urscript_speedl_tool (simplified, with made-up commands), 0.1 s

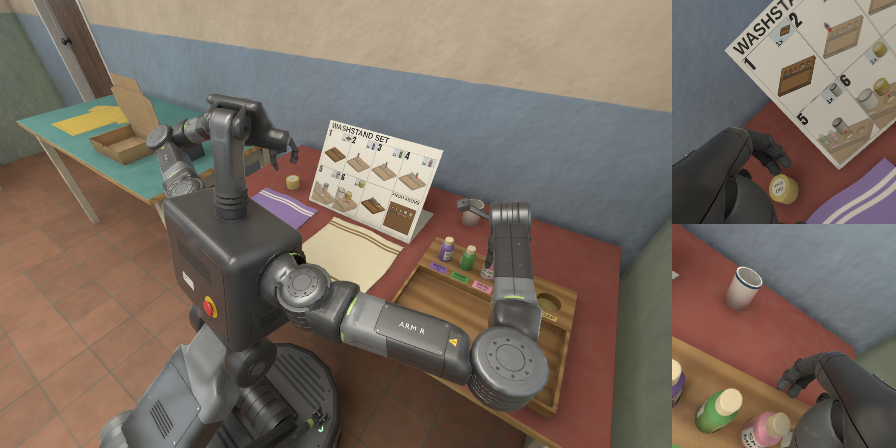R 400 603 588, 0 100 1, 69 0 72, 61, tips 15 9 125, 24 85 126, 6 85 126, -10 40 66, -21 39 60. L -188 538 982, 0 100 0, -70 0 -72, 57, tips 15 -11 124, 24 -83 125, 6 -83 126, -10 -40 66, -22 -39 59. Base. Camera 707, -1 64 77, 100 2 0

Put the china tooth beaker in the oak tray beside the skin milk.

right: speedl(in_tool([0.116, 0.170, -0.089, 0.00, 0.01, -0.13]), a=5)
right: rq_move(47)
right: set_thumb([0.000, 0.000, 0.000])
right: set_index([0.000, 0.000, 0.000])
right: set_middle([0.000, 0.000, 0.000])
right: set_ring([0.000, 0.000, 0.000])
right: set_little([0.000, 0.000, 0.000])
left: speedl(in_tool([0.000, 0.000, 0.000, 0.00, 0.00, 0.00]), a=5)
left: rq_move(104)
left: set_thumb([0.000, 0.000, 0.000])
left: set_index([0.000, 0.000, 0.000])
left: set_middle([0.000, 0.000, 0.000])
left: set_ring([0.000, 0.000, 0.000])
left: set_little([0.000, 0.000, 0.000])
set_base([0.000, 0.000, 0.00])
